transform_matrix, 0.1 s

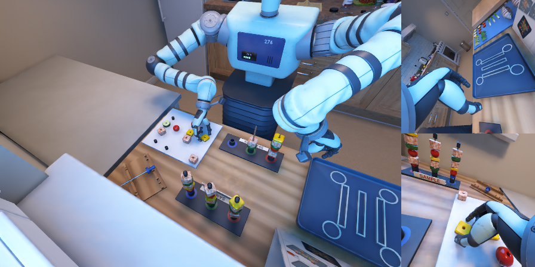R 453 -75 27, 15 40 -90, 94 -34 0, 24, tips 13 14 105, 13 64 105, 5 36 63. L 497 295 200, -4 -2 -100, 54 -84 0, 27, tips 13 -12 105, 12 -66 105, 5 -36 62. Base. Camera 857 199 634, -52 -38 -77, -51 86 -8
right matrix: 0.311 0.939 0.146 0.453 0.849 -0.343 0.402 -0.075 0.428 -0.001 -0.904 0.027; gripper: 0.024; thumb: 0.013 0.014 0.105; index: 0.013 0.064 0.105; middle: 0.005 0.036 0.063
left matrix: 0.838 0.544 -0.038 0.497 0.544 -0.839 -0.021 0.295 -0.044 -0.003 -0.999 0.200; gripper: 0.027; thumb: 0.013 -0.012 0.105; index: 0.012 -0.066 0.105; middle: 0.005 -0.036 0.062
base: 0.000 0.000 0.000

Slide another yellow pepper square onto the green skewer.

right matrix: 0.310 0.939 0.147 0.453 0.849 -0.343 0.402 -0.076 0.429 0.000 -0.904 0.023; gripper: 0.018; thumb: 0.013 0.018 0.105; index: 0.013 0.059 0.105; middle: 0.005 0.036 0.062
left thumb: 0.012 -0.012 0.105; middle: 0.005 -0.037 0.062
